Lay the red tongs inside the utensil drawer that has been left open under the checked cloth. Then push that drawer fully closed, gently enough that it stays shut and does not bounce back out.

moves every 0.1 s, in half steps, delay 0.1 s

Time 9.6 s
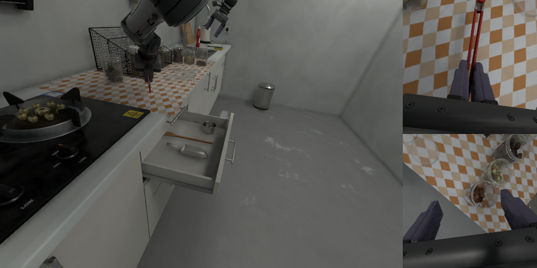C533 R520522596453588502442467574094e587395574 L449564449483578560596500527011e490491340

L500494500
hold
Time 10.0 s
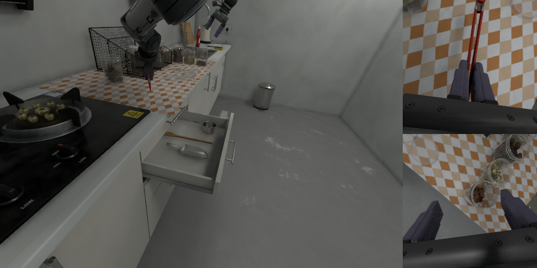C533 R520522596453588502442467574094e587395574 L449562449483578560596500527011e490490339

hold
hold
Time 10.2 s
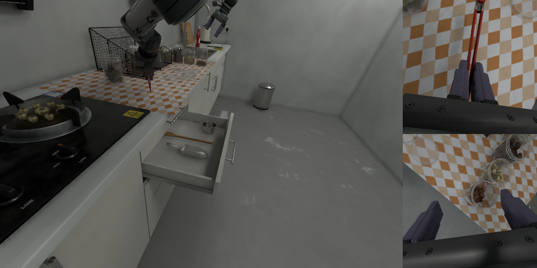C533 R520522596453588502442467574094e587395574 L449562449483578560596500527011e490490339

hold
L511500493500496500500
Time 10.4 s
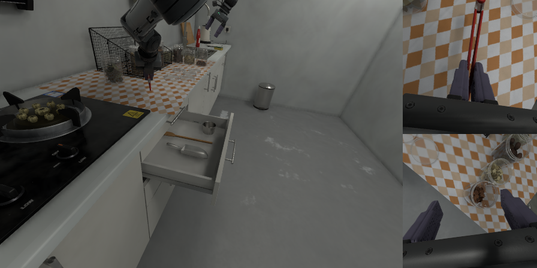C533 R520522596453588502442467574094e587395574 L449563449483578560596500527011e490490339

L527498483500490500500
L551498465502482500500
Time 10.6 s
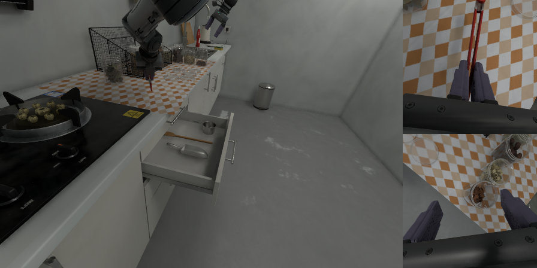C533 R520522596453588502442467574094e587395574 L452562447481578559595500531011e492490337

L571498453502476500500
L581498444500474500500
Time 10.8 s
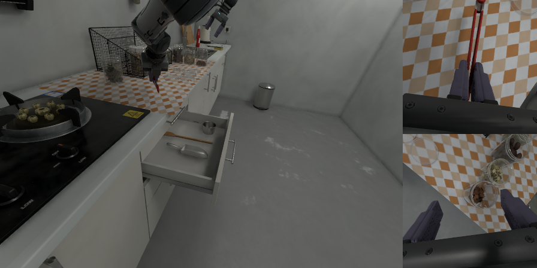C533 R520522596453588502442467574094e587395574 L459562442475578558592500540011e498489330

L583496442500472502500
L585496441500472502500
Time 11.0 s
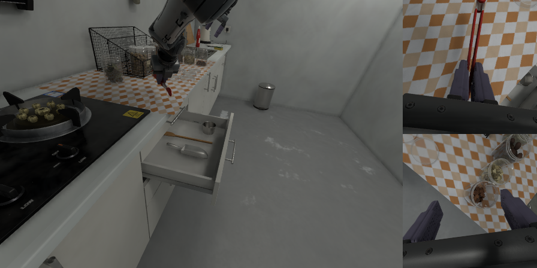C533 R520522596453588502442467574094e587395574 L466562437471578556588500547011e502488327

L587498441500472500500
L585496441502472500500
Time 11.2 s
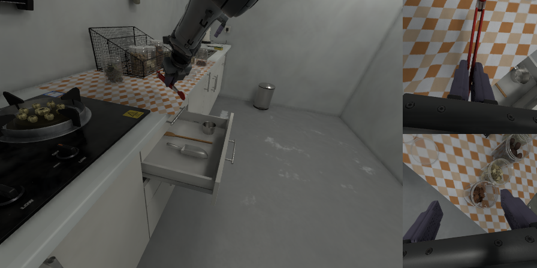C533 R520522596453588502442467574094e587395574 L476561430465578552583500556011e509485320

L585496441502470500500
L585498441500470500500
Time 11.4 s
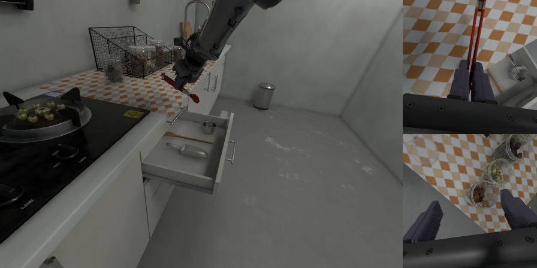C533 R520522596453588502442467574094e587395574 L485561423460577549576499565011e516483315

L585498443500470502500
L585502443501470504500
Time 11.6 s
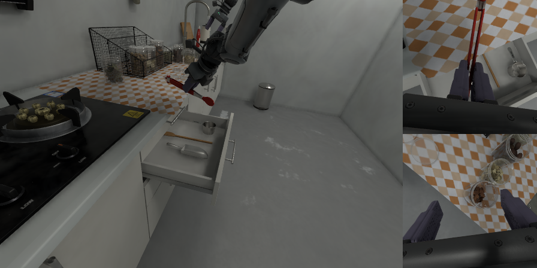C533 R520522596453588502442467574094e587395574 L497561415453577543566499575011e527482312

L585508443501470504500
L584524446503470505500
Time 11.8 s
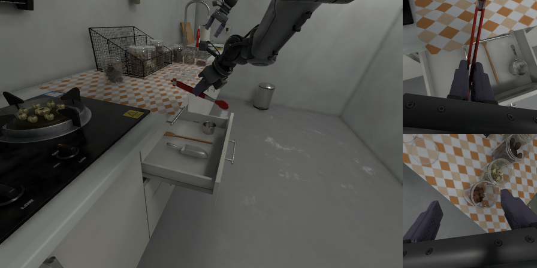C533 R520522596453588502442467574094e587395574 L507561408448577537558499582011e535483312

L578540449504468507500
L573556454501468506500
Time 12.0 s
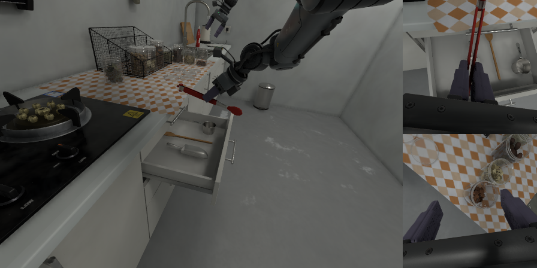C533 R520522596453588502442467574094e587395574 L516566402442575532547499588011e543485313

L567570462500470500500
L552582467496470491500
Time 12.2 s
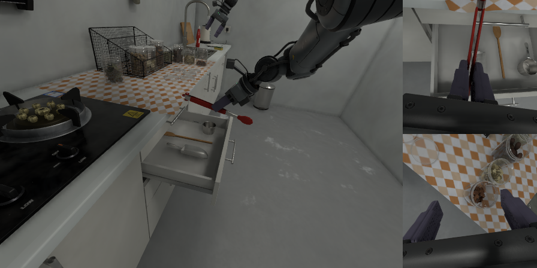C533 R520522596453588502442467574094e587395574 L524573397438574525537499593011e551488317

L537592473494474483500
L519600483492484473500
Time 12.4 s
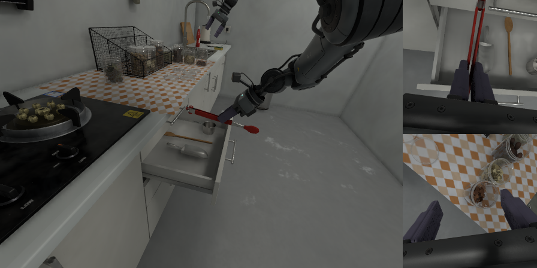C533 R520522596453588502442467574094e587395574 L528584394440579517527500596011e554492321

L500602492492494467500
L482598500494498464500
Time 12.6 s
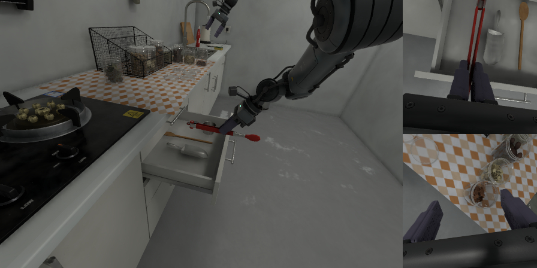C533 R520522596453588502442467574094e587395574 L529595393450586512524500597011e552495323

L467592508492500465500
L450584514492502467500
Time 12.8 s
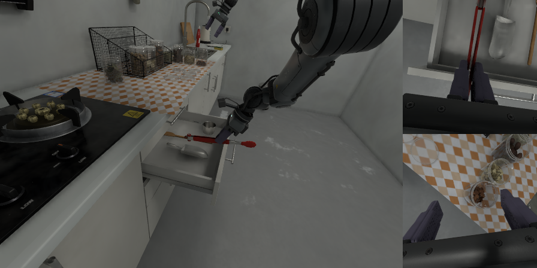C533 R520522596453588502442467574094e587395574 L526603393458590510523500597011e550496324

L436576515496502472500
L425564513496500482500
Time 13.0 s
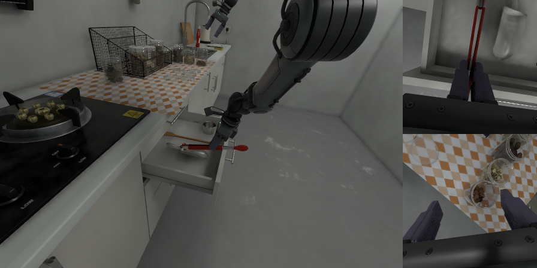C533 R520522596453588502442467574094e587395574 L520613395469595507523500597011e545499326

L424554516498500492500
L424544518500502500500
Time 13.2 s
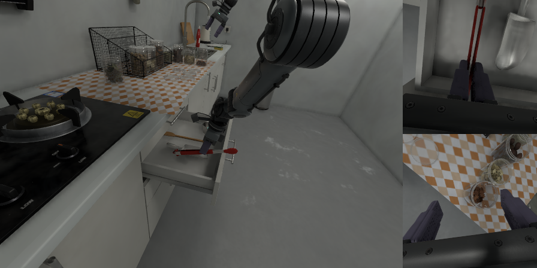C533 R520522596453588502442467574094e587395574 L510621397474596506523500597011e539504332

L424538518502502508500
L424536518504500518500
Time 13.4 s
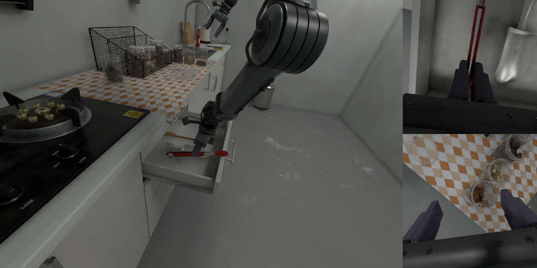C533 R520522596453588502442467574094e587395574 L504625399473596506524500597011e537506334

L426534517506500525500
L434532515508500533500
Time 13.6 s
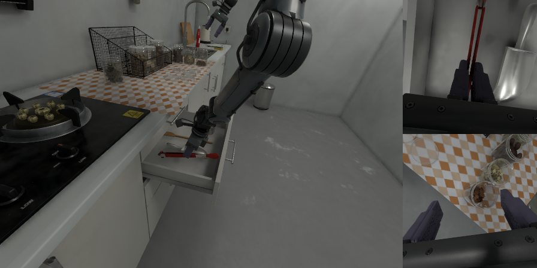C533 R520522596453588502442467574094e587395574 L495629401466594508524500597011e535509339

L447532512508500535500
L467534508508500533500
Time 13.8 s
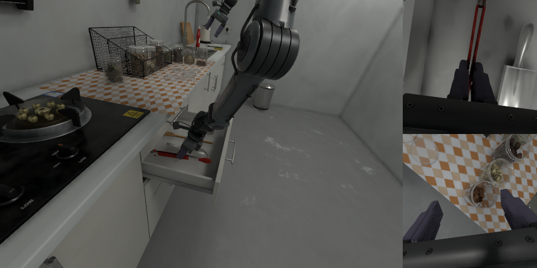C533 R520522596453588502442467574094e587395574 L488633403454588511524500597011e534512345

L484534504506500527500
L500530500504500518500
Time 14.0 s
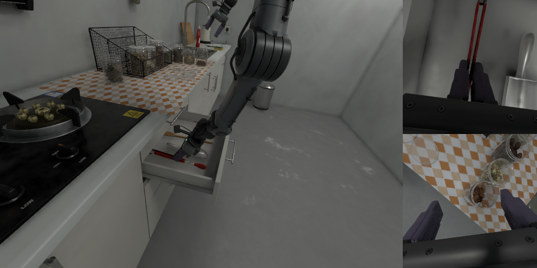C533 R520522596453588502442467574094e587395574 L485637403444582514524499597011e535515352

L508526498502500510500
L510524498
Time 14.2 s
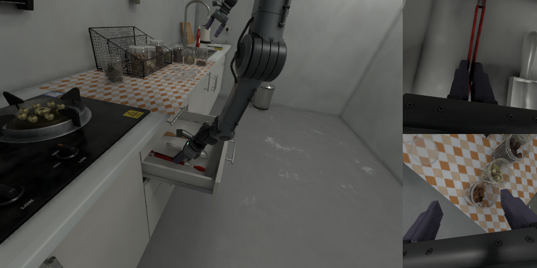C533 R520522596453588502442467574094e587395574 L485641403440578515524499597011e536518362

L510522500500500502540
L508514498500500502540
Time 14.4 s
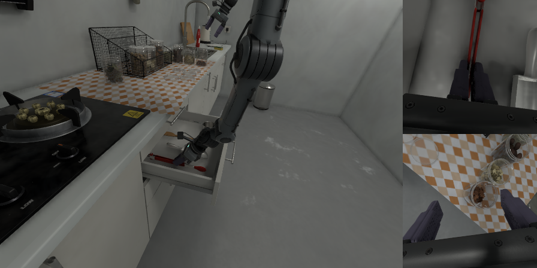C533 R520522596453588502442467574094e587395574 L486643403440578515524499597011e536519364

L506504499500498500540
L502502500500498500540
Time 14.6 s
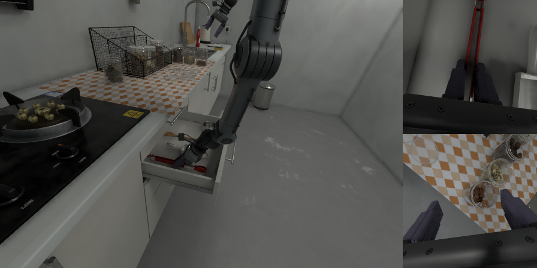C533 R520522596453588502442467574094e587395574 L486644403439578515524499597026e537519366

L500500500500500500532
hold
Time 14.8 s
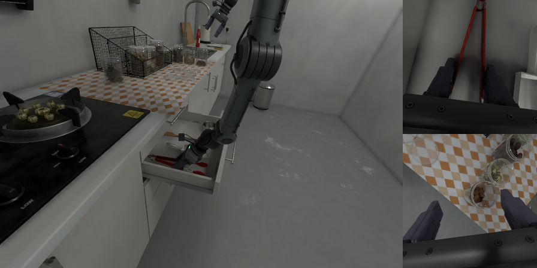C533 R520522596453588502442467574094e587395574 L486644403439578515523499597055e537519367

hold
hold
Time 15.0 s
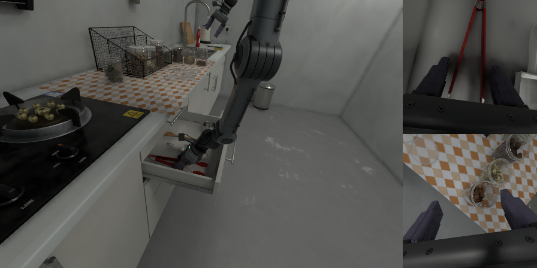C533 R520522596453588502442467574094e587395574 L487644403439578515524499597066e537519366

hold
hold
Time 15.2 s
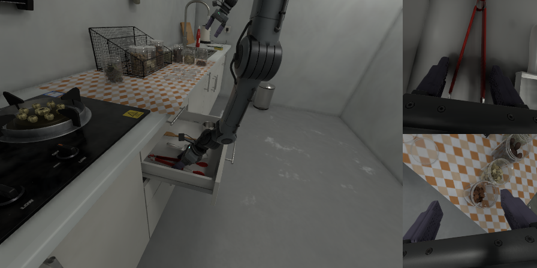C533 R520522596453588502442467574094e587395574 L487644403439578515524499597066e537519366

hold
hold
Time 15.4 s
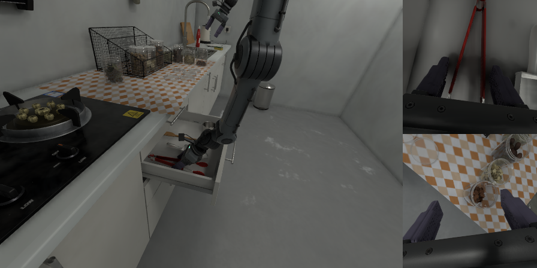C533 R520522596453588502442467574094e587395574 L486644403439578515524499597066e537519366

hold
hold
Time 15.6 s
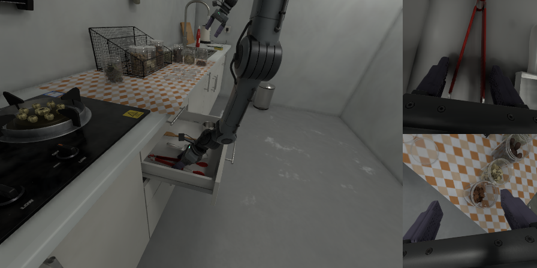C533 R520522596453588502442467574094e587395574 L486644403439578515524499597066e537519366

L506486499
L514468497499500502500
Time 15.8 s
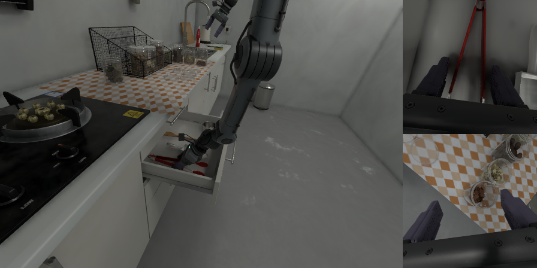C533 R520522596453588502442467574094e587395574 L487643403439578515524499597066e537519364

L525442492
L536420494500500502500
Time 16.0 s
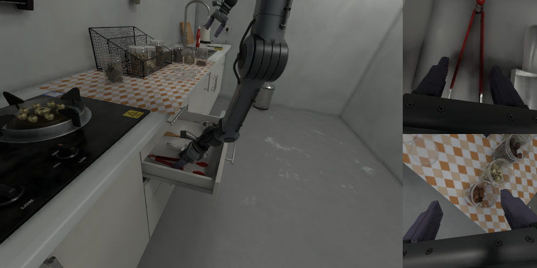C533 R520522596453588502442467574094e587395574 L489639403439578515524500597066e538518361

L545410490
L553410492501502504500
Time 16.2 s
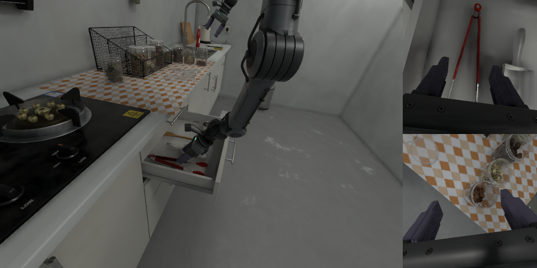C533 R520522596453588502442467574094e587395574 L493629401438577515523500597066e540515351

L570426494
L587446496501500504500
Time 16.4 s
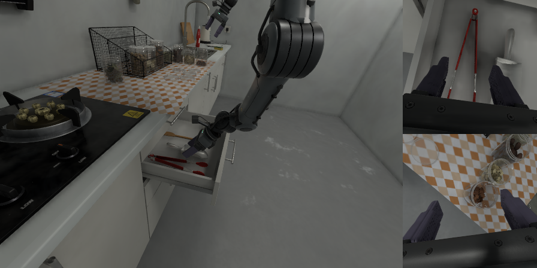C533 R520522596453588502442467574094e587395574 L500619400438577515524500597066e543510342

L600468497501500506500
L606486498501500506500
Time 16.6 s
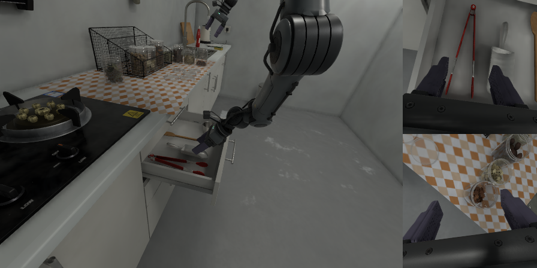C533 R520522596453588502442467574094e587395574 L510614400437576516524500597066e547508338

L609496499501500506500
L609498499
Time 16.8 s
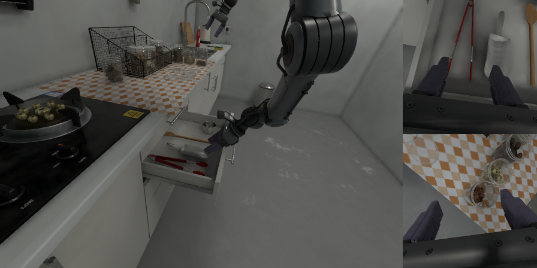C533 R520522596453588502442467574094e587395574 L525613399435574516524500597066e557507340

L609500499499500504500
L605504500499500504500
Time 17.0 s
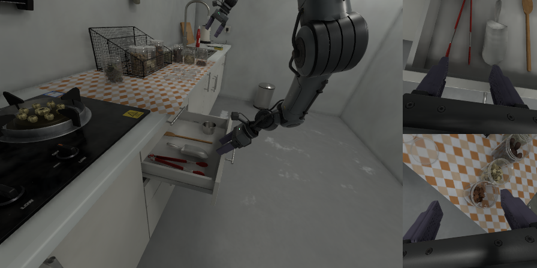C533 R520522596453588502442467574094e587395574 L537613399434573516524501597066e564507343

L590520506501498504500
L568540511501498504500
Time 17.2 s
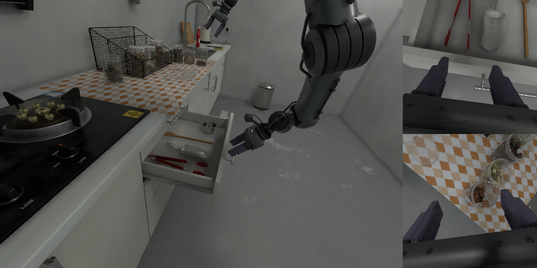C533 R520522596453588502442467574094e587395574 L548615399433572516524501597066e570507349

L535558519501500504500
L505568521501500504500e522522612
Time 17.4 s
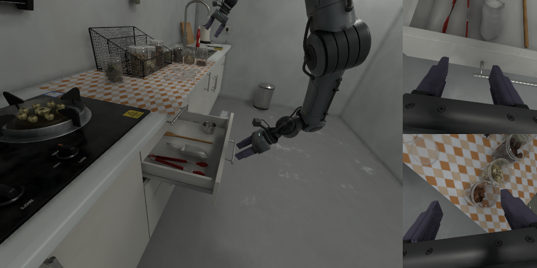C533 R520522596453588502442467574094e587395574 L553621401432571517524500597066e574510360

L488560517e512516606
L482544512e494512581
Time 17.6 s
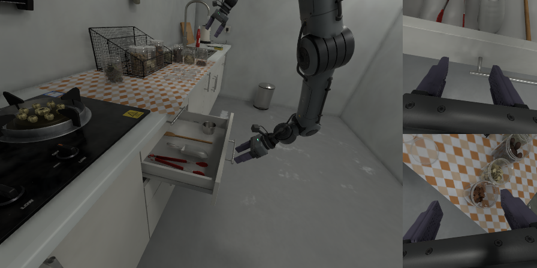C533 R520522596453588502442467574094e587395574 L551627403430570517524500597066e576511367

L473528508500500500500e482512545
L463512509e481510506
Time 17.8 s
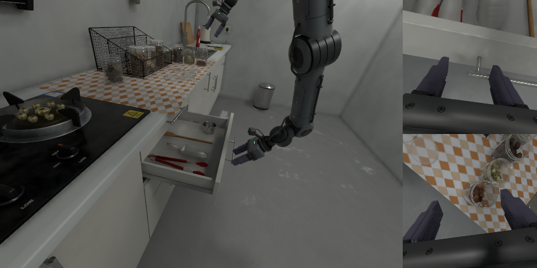C533 R520522596453588502442467574094e587395574 L549630404431570517524500597066e575512377

L457504508499500502500e481508482
L451500509e480508478
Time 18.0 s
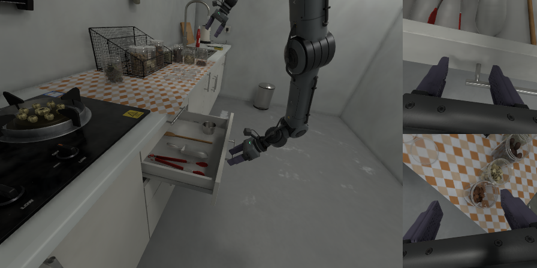C533 R520522596453588502442467574094e587395574 L545631406430570517524500597066e573514378

L440500514501500504500e475508479
L414500520501500506500
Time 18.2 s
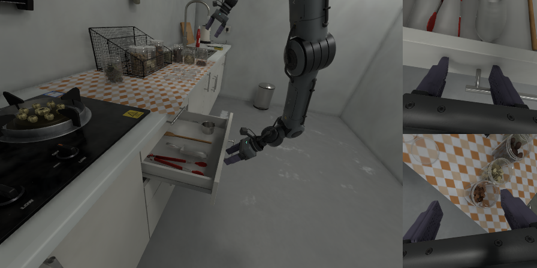C533 R521522596453588502442467574094e587395574 L540632407430569517524501597066e570515375

L399500524502500508500
L398500522502500508500
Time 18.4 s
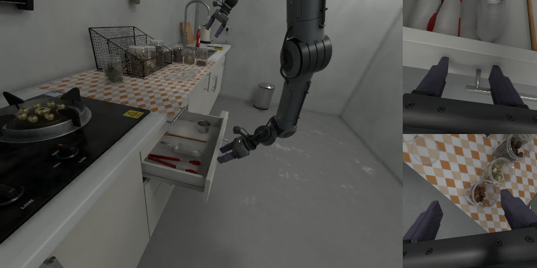C533 R520522596453588502442467574094e587395574 L530632409428567517524501597066e566516373

L407500522502500508500
L410498521502500508500
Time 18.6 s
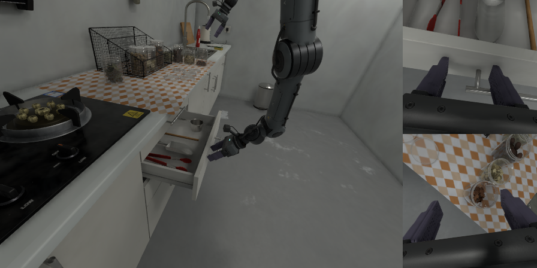C533 R520522596453588502442467574094e587395574 L522632411427566518524501597066e564517373

L408498521503500505500
L407498522504500507500
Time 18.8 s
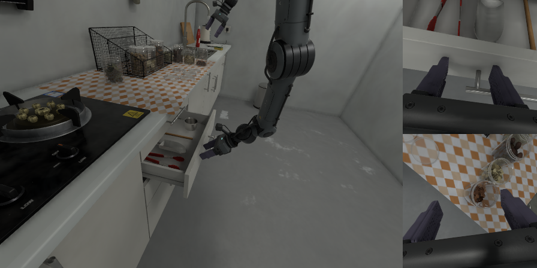C533 R520522596453588502442467574094e587395574 L513632413425564518524501597066e559518374

L404498520502500508500
L406498520502500508500
